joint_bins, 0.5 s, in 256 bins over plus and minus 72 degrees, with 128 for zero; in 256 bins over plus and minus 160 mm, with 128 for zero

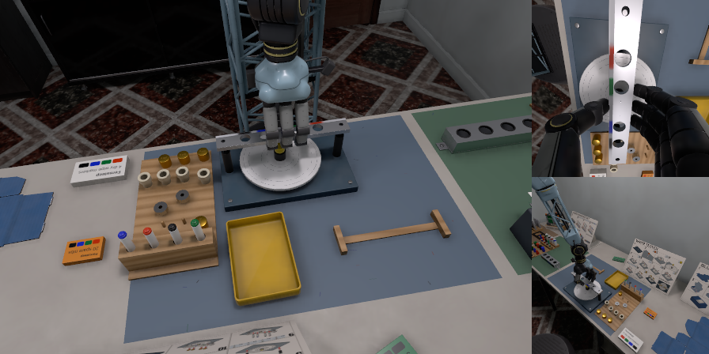R joints 19 31 -7 133 17 13 -29, 495 -198 113, 5 -2 -100, 98 -20 5, 32, tips 0 -29 175, 30 27 177, 0 27 178, -30 27 178. Torso joints 602. Base. Camera 1010 -391 620, -62 18 -77, 34 94 -6

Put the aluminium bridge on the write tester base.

129 130 130 128 128 126 127 30 128 128 128 128 128 128 128 127 128 128 128 128 128 128 128 128
